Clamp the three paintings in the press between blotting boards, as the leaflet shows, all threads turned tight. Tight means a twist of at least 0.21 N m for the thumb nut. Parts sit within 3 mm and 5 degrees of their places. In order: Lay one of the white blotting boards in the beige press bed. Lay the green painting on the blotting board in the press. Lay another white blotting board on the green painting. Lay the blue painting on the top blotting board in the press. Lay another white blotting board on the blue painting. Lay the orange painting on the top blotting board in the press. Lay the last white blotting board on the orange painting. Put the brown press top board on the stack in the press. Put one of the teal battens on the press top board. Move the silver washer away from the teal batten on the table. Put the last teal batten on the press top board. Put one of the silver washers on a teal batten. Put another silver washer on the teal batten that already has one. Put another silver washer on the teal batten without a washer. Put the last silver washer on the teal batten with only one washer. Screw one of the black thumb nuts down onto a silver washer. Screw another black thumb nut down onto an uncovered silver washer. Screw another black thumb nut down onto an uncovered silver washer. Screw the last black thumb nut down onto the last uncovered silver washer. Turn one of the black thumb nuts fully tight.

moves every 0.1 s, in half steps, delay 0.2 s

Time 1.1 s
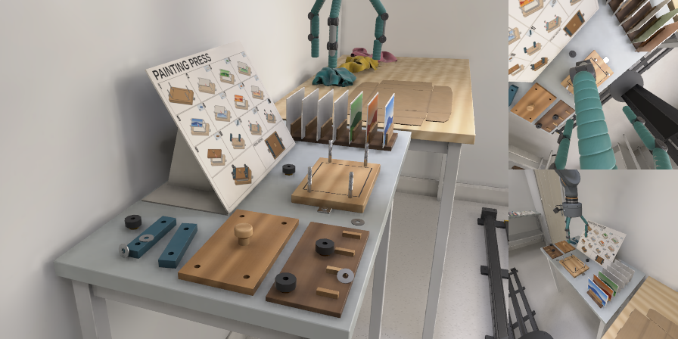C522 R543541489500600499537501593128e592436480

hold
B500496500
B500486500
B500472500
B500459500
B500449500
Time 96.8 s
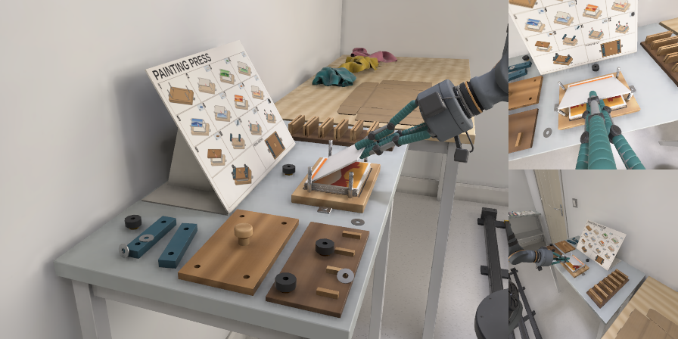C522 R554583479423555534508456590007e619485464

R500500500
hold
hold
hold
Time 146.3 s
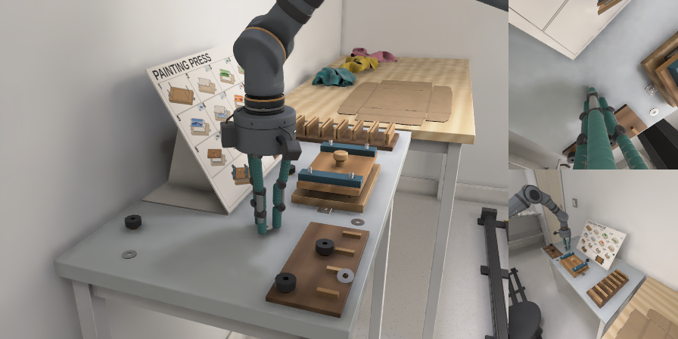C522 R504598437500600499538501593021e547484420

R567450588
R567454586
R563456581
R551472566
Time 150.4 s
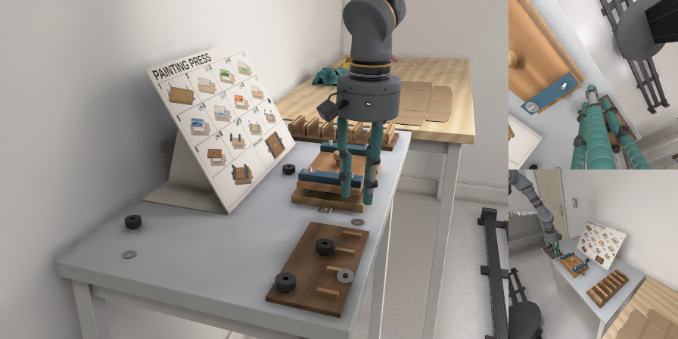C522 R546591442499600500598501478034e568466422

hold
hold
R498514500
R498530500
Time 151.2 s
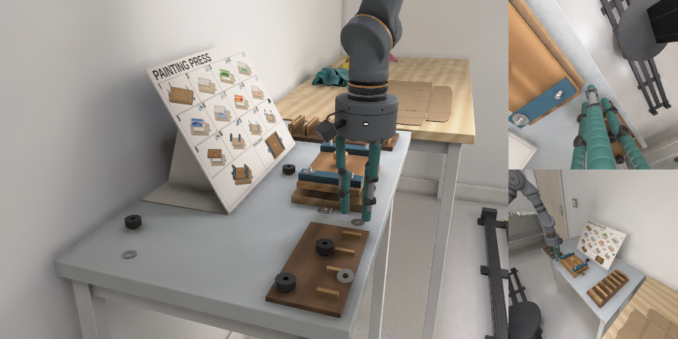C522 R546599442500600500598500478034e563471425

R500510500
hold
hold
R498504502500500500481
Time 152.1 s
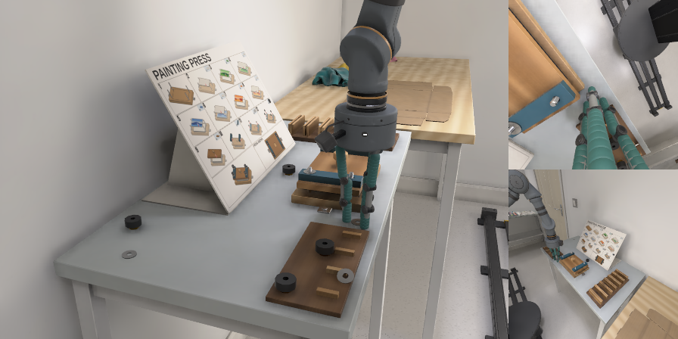C522 R546602442500600500598500478022e562473426

hold
hold
R500490500500500500504
R500466500
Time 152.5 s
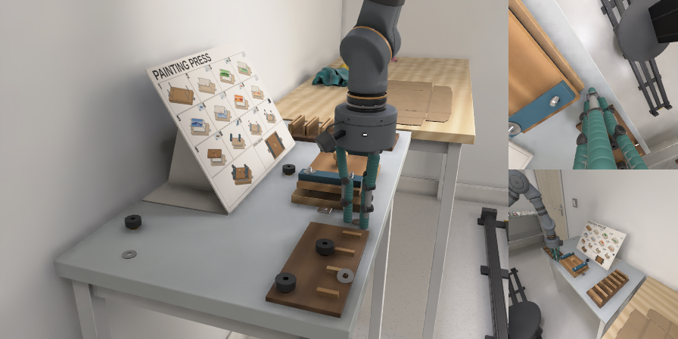C522 R546602442500600500598500478021e562473426

R499436506
R500412516
R500412542
R498434574
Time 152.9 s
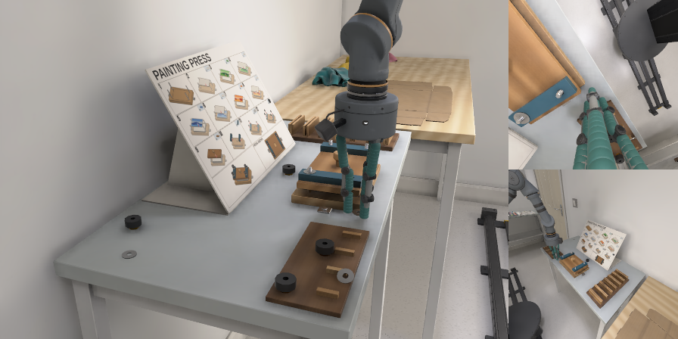C522 R545592442500600500598500478021e569465422

R497468580
R498502558
R498514528
R499510508
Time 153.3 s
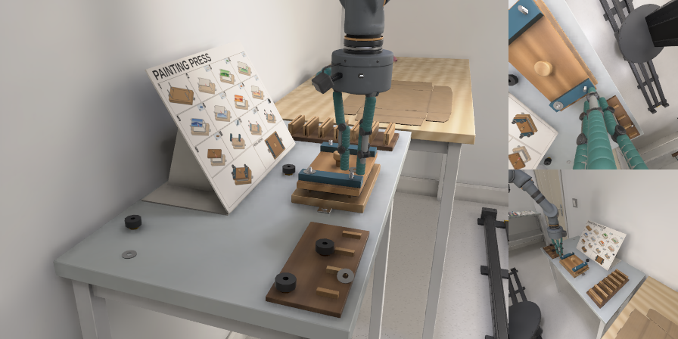C522 R545581456500600499598500478021e573464428

hold
hold
hold
hold
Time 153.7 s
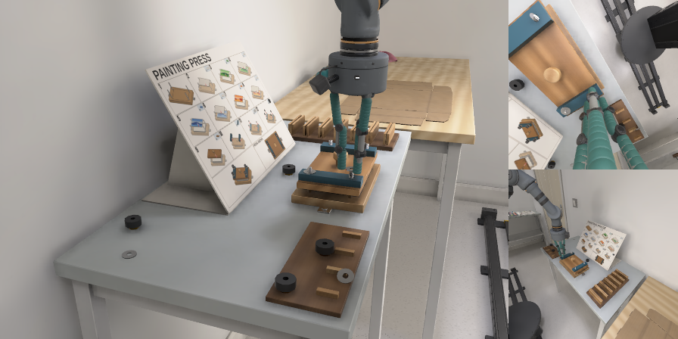C522 R545583458500600499598500478021e572465429

R500502500
R500506502
R500510502
R500512500
R500512500
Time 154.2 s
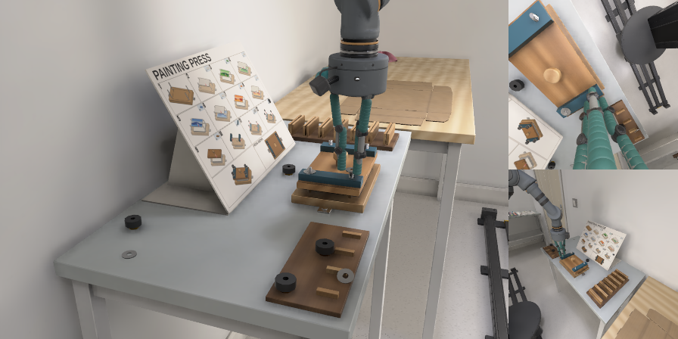C522 R545584458500600499598500478021e572466430

R502512500
R500512500
R500510500
hold
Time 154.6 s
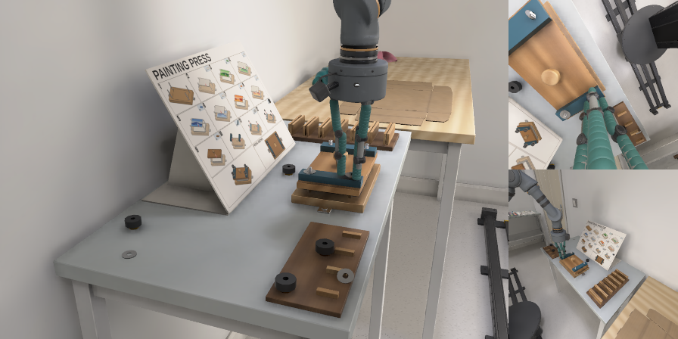C522 R545586458500600499598500478021e571467431

hold
R502502500500500500516
hold
hold
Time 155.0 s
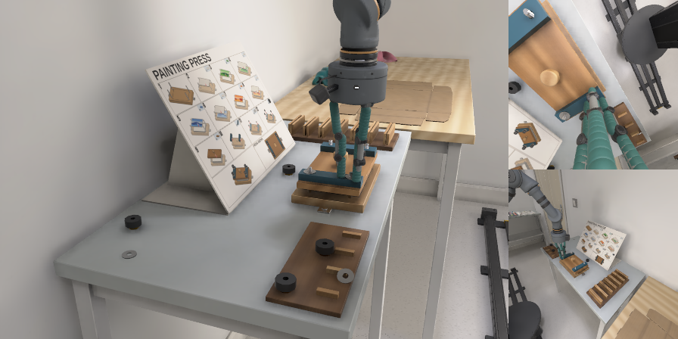C522 R545587458500600499598500478022e571467431

hold
hold
hold
R498492498
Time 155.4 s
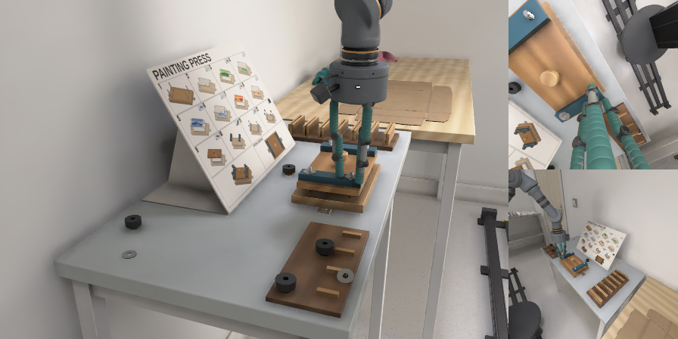C522 R545587458500600499598500478037e571467431

R498472498
R493462477500494500500
R488474440500488500500
R481494406500482500500
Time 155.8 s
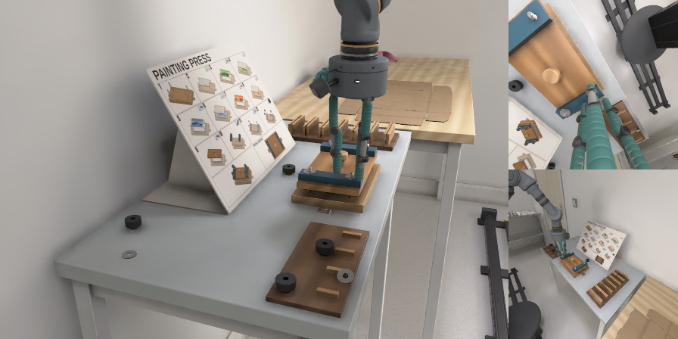C522 R544582457499600499598501480038e573464428

R477506392500480500500
R475512388500480498500
R477512386500480500500
R477512386500480500500
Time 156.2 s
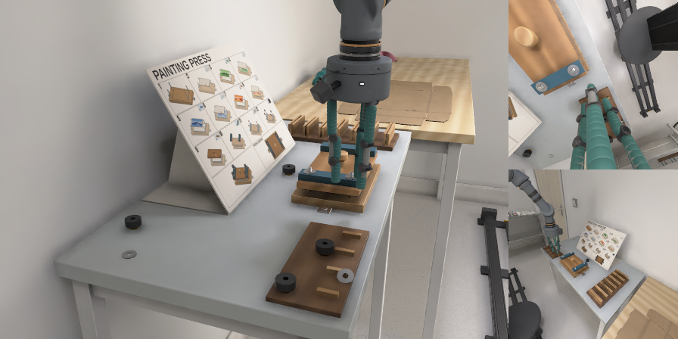C522 R540582435500600500600500494038e570462413

R477512388498480500500
R477514390498478500500
R478512396498480500500
R482514413500484500500
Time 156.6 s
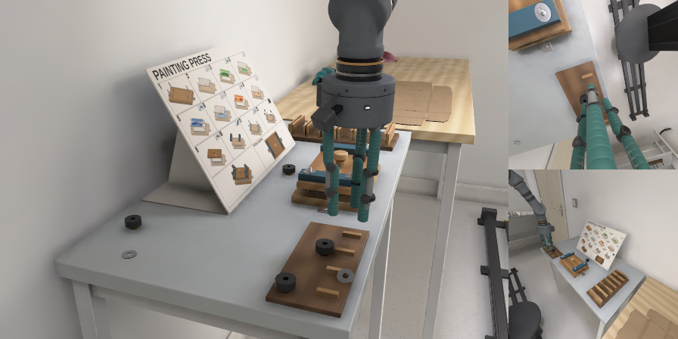C522 R535585411500600500600500509038e565462398

R488522444500490500500
R496524473
R497514494498498502500
hold
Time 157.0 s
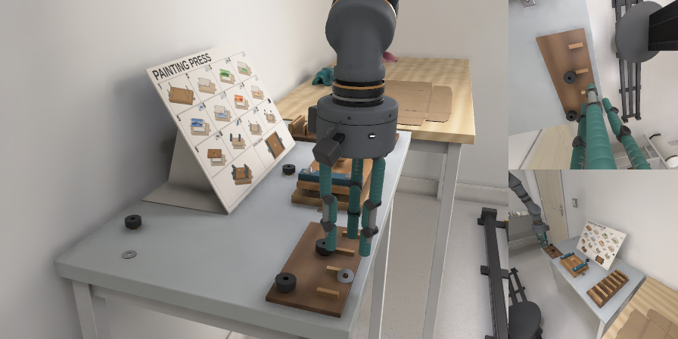C522 R532588398501600500599499517038e562463390

hold
hold
R500522500500504500500
R502544500500506500500
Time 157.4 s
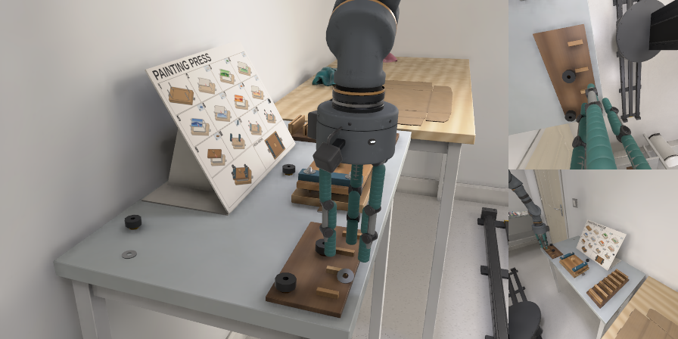C522 R532589398500600500598500518038e561464390

R500548500500506500500
R500538500500504500500
R500520502
R500506500
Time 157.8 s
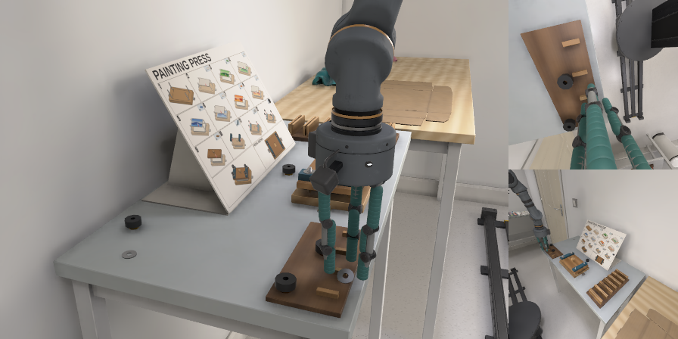C522 R532598398500600500599500514038e555470391

hold
hold
R500500500500500500482
hold
hold
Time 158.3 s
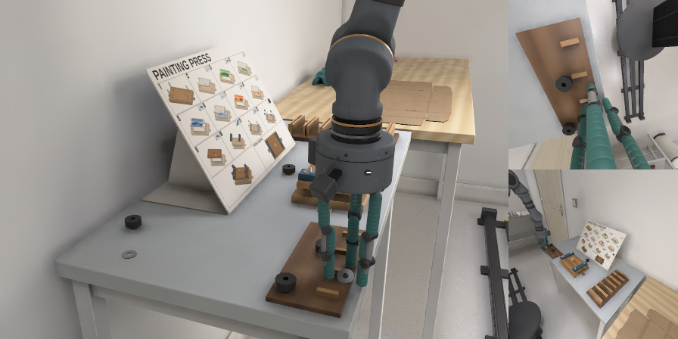C522 R532599398500600500599500514037e554471392

hold
hold
hold
hold
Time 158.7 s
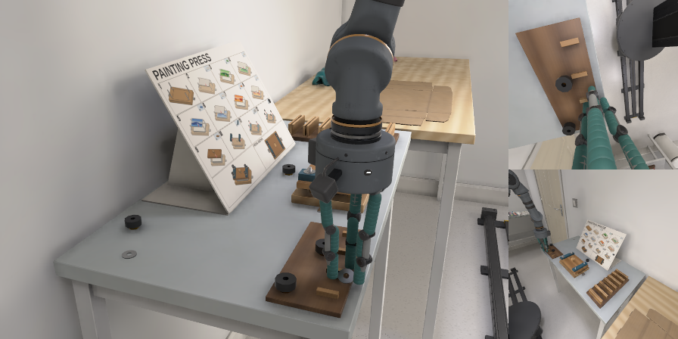C522 R532599398500600500599500514027e554471392

R500500500500500500504
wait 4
R499474506
R498450518
R496456560
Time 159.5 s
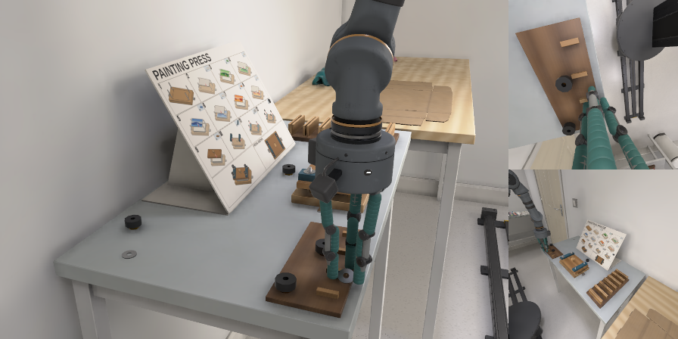C522 R532597398500600500599500514026e555469392

R490478604
R484492629
R484500629
R489512611
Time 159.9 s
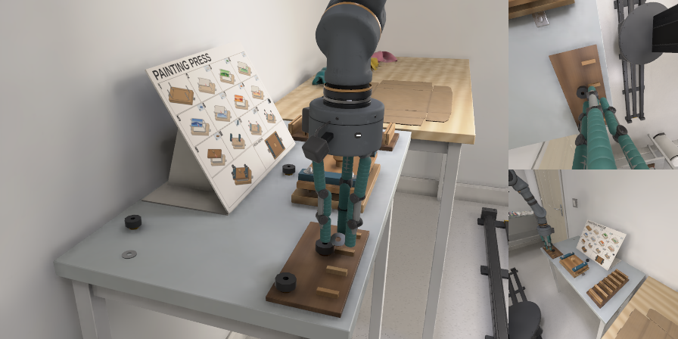C522 R530591417500600499599500514026e559467404

R490528587
R493538550
R498536518
R500522500
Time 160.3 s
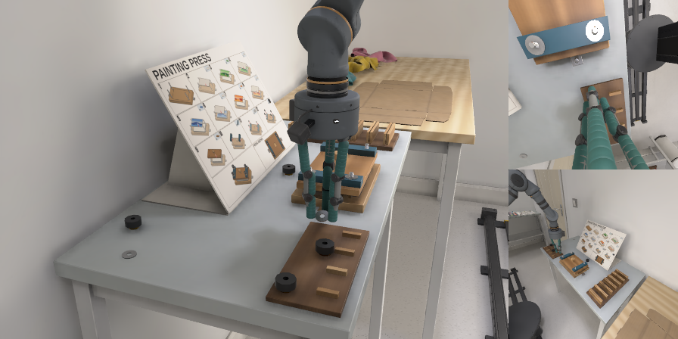C522 R528596435500600498599500514026e556473418

hold
hold
hold
R500500500500502500510
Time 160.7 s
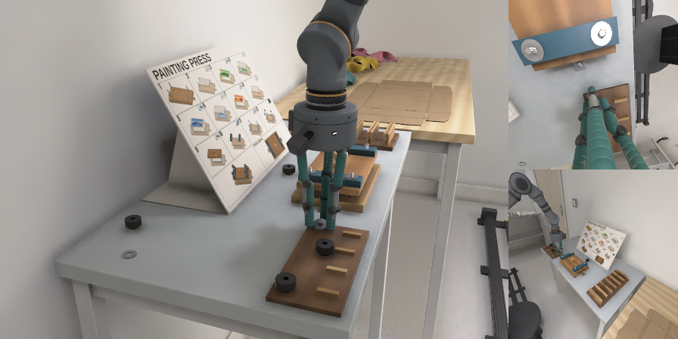C522 R528599436500600500599500514026e555475419

R500500500500502500509
R500500500500500500500
hold
R500488498
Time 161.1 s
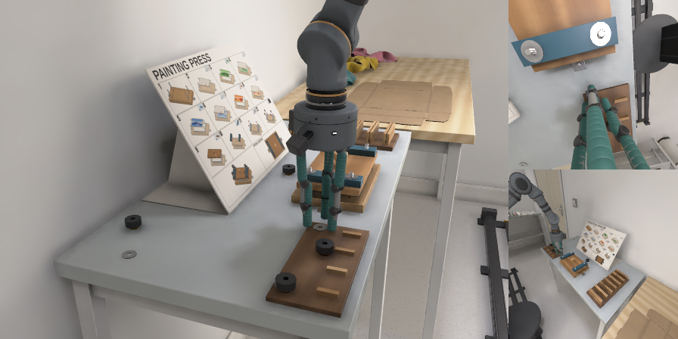C522 R528599436500600500599500513035e555475419

R499468496
R497458494
R495460489
R495472491
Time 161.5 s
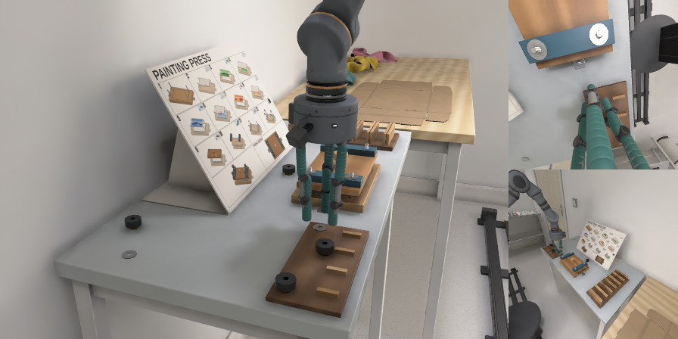C522 R528593435500600500599500513036e558471417

R497488495
hold
R500500500
hold
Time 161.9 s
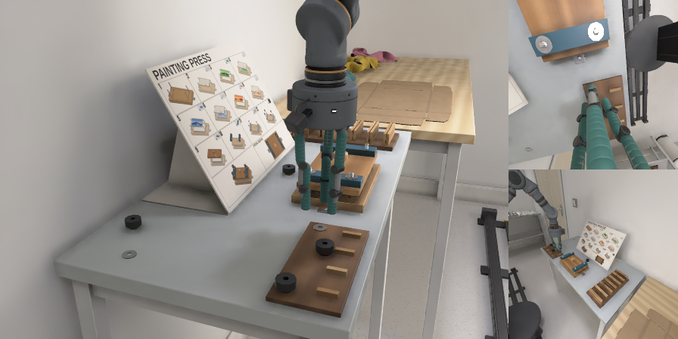C522 R527590434500600499599500513036e559469415

R500508500500500500497
R502524502
R502534502
R504538501
R502534500
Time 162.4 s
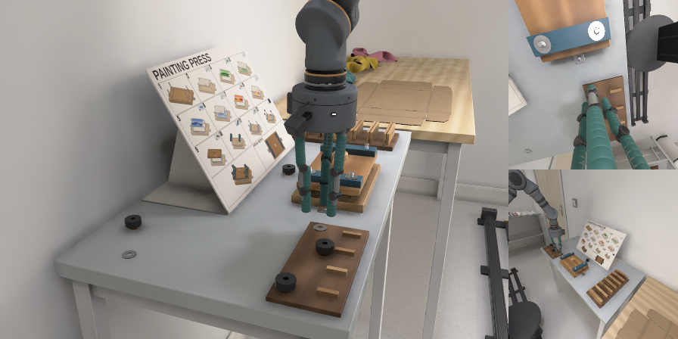C522 R527592434500600500599500513032e558471416

R500526500
R500516500
hold
hold
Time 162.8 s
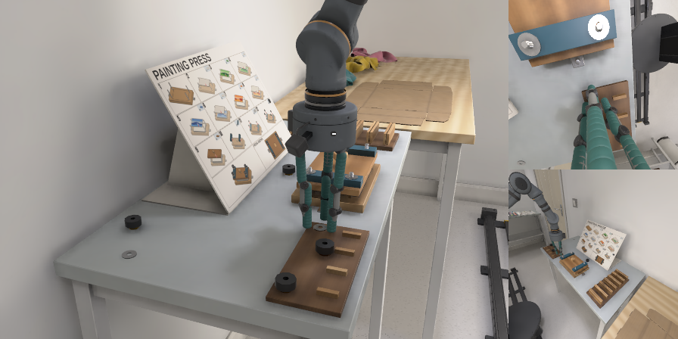C522 R528599434500600499599500513032e554475418

R500502500500500500482
hold
hold
hold
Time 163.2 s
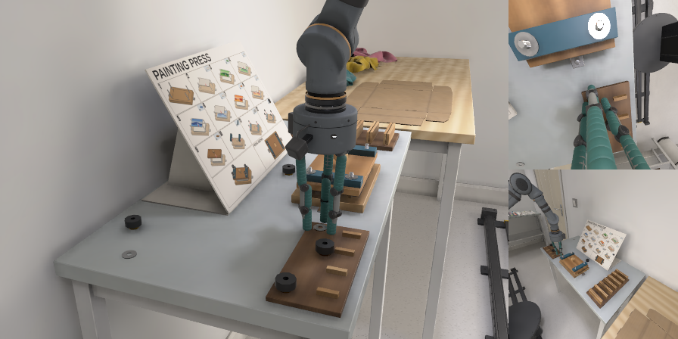C522 R528600434500600499599500513030e554475418

hold
hold
R500496500
R500476500500500500504
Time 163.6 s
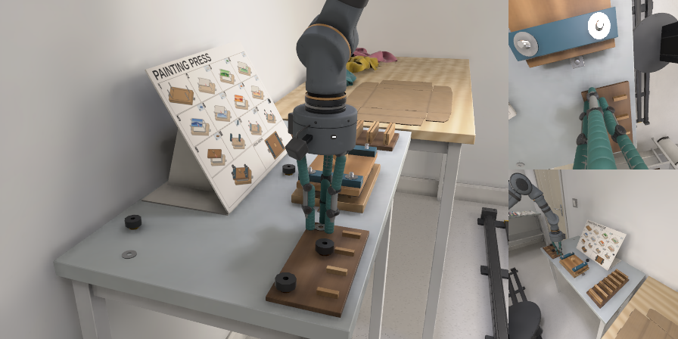C522 R528600434500600499599500513021e554475418

R501452504
R513430524
R526424548
R540440576
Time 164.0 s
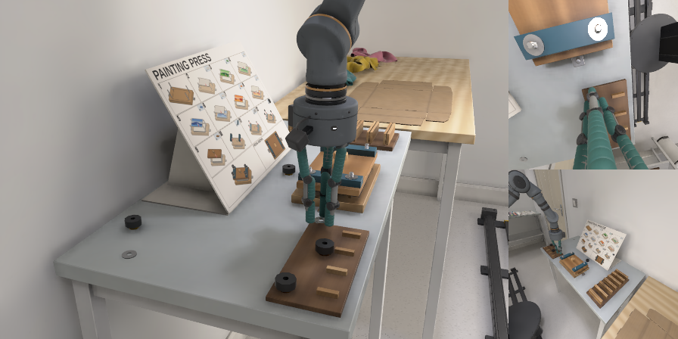C522 R528593435500600500599500513021e560470417

R549458596
R554470606
R556476607
R556482607
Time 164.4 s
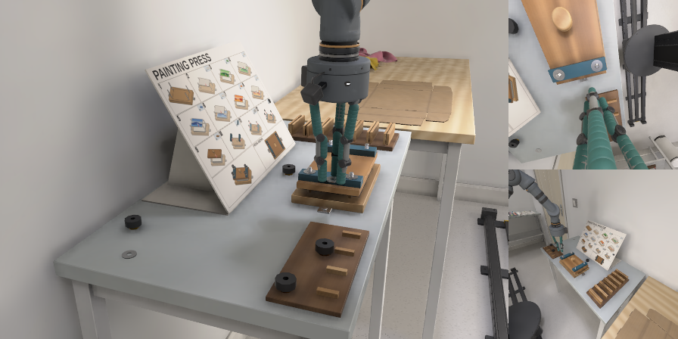C522 R537581451499600499599501513021e570465427

R556490607
R556498609
R556502609
R554506604
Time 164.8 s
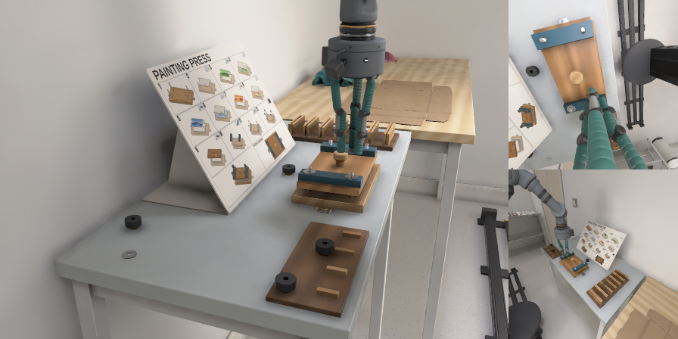C522 R549577474499600499599501514021e578466441

R550510594
R533520565
R517528535
R504520513
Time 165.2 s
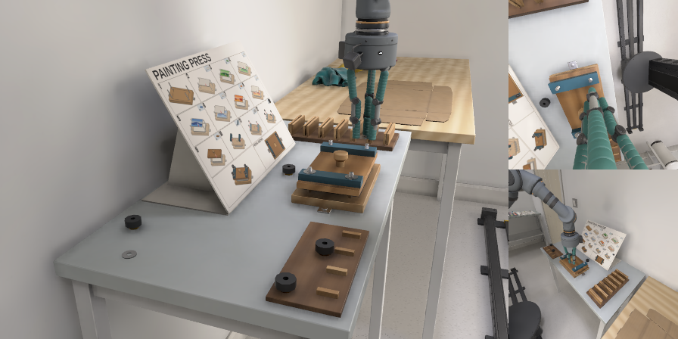C522 R560579495499600498599501513021e584471455

hold
hold
hold
R500502500
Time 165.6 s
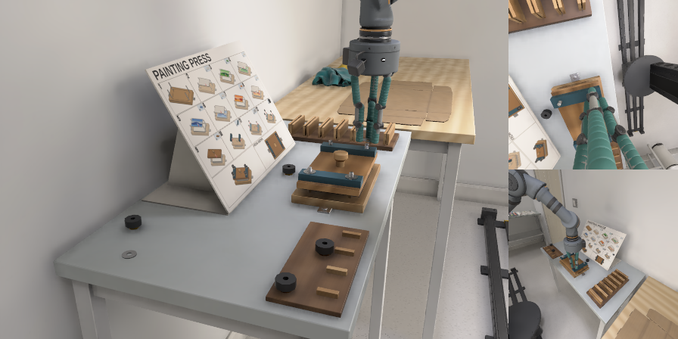C522 R561582498499600499599501514021e584473457

R500506500
R500510500
R498510500
R498512500
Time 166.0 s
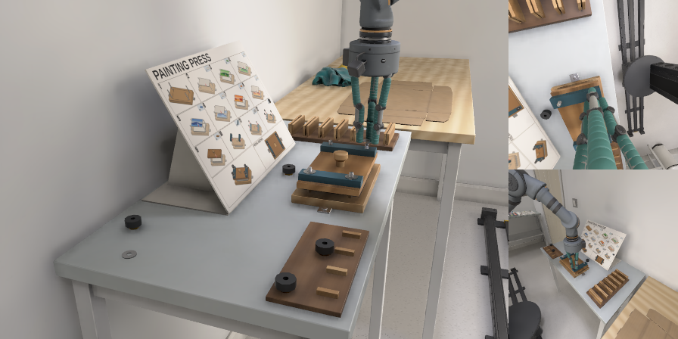C522 R561584498499600499599501513021e583473457

R500512500
R500512500
R500510500
R500508500
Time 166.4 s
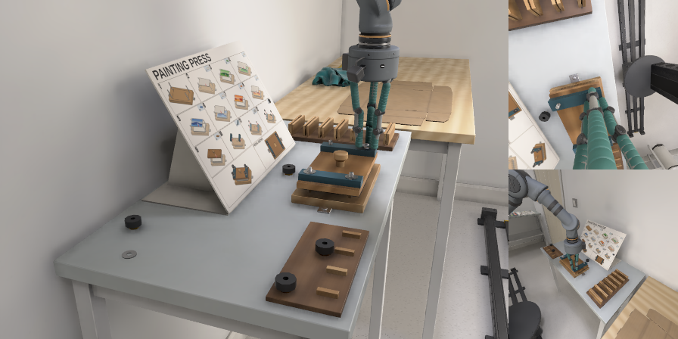C522 R561586498499600499599501514021e583475458

hold
hold
R500502500500500500510
R500502500500500500509
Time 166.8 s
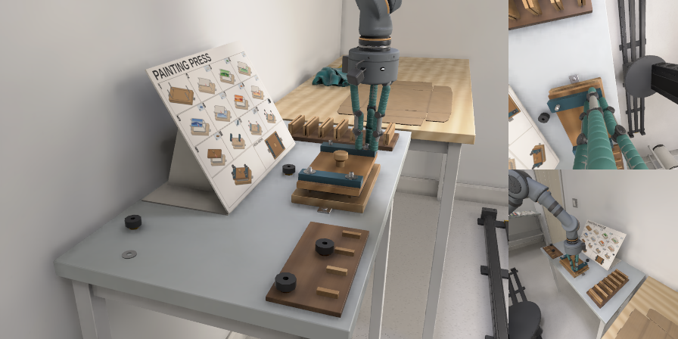C522 R561587498499600499599501513021e582475458

hold
hold
R500496500
R500472500
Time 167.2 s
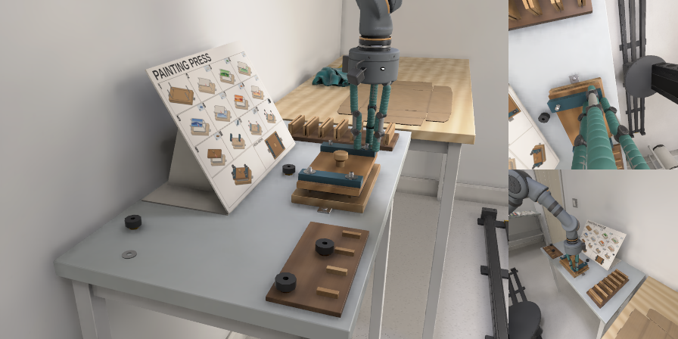C522 R561587498499600500599501514030e583475458

R489450492500502502500
R458450468501504506500
R425468443501504510500
R405488428498506512500
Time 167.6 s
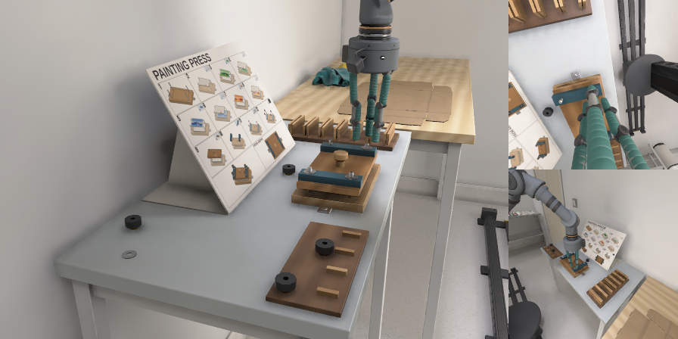C522 R557579495497600500599503512031e583470453

R399500425498508512500
R399504425500508514500
R398504423500506514500
R398504423500506516500
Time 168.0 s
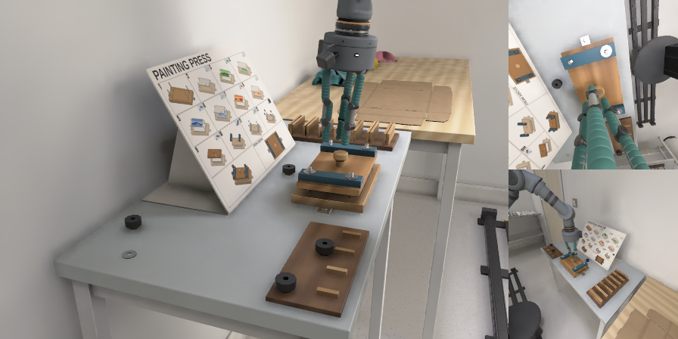C522 R536578480488599500599512507031e575469443

R397504425500508516500
R399504425500508516500
R397504425500506516500
R397504425500506514500
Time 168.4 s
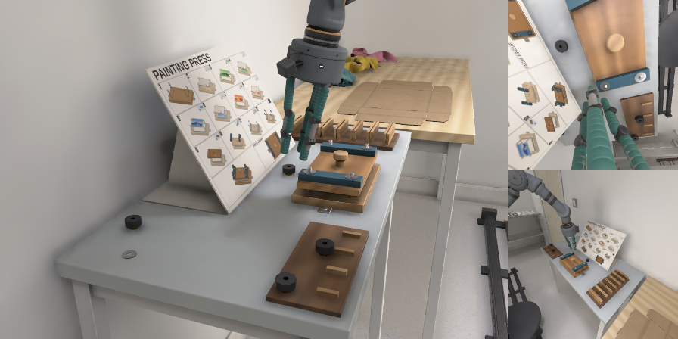C522 R515578464478597501597522501031e566470432

R395506425500508514500
R395508427500506516500
R394510431500506516500
R392512437500506516500
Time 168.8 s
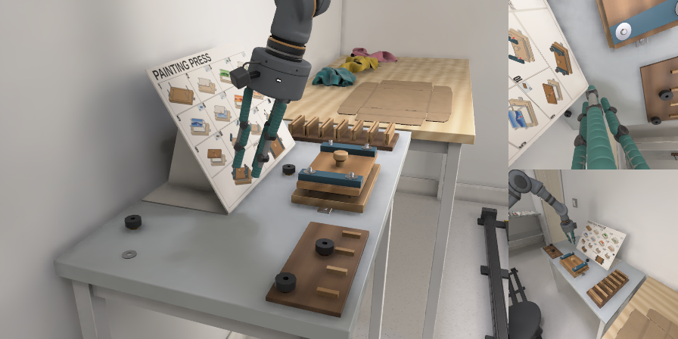C522 R495580450470595502595530497031e558473424

R389516438500506514500
R389522444500506514500
R388526450502506514500
R389526454502506514500
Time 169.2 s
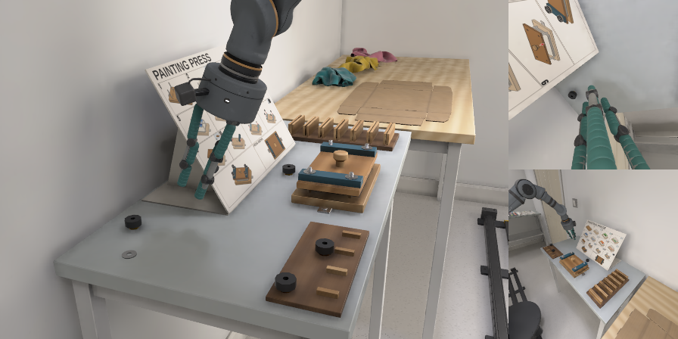C522 R469584435460591504591540492031e545484413

R403528460500506512500
R433532475501504510500
R463530489
R484516498
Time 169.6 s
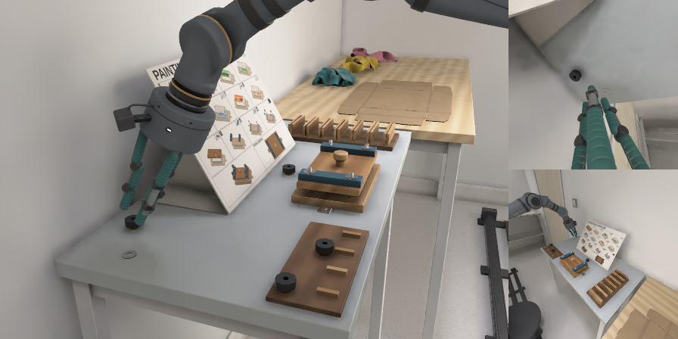C522 R449590426454588506588547488030e536500407

hold
R499500504500500502500
hold
hold
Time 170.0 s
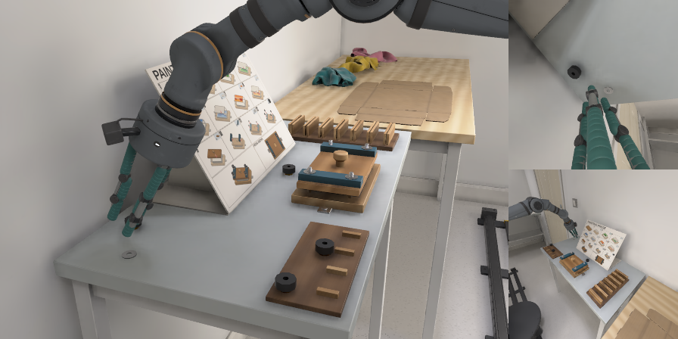C522 R447592426452588506587548489031e535503406

hold
R490506484500500500483
R480512471
R478526469
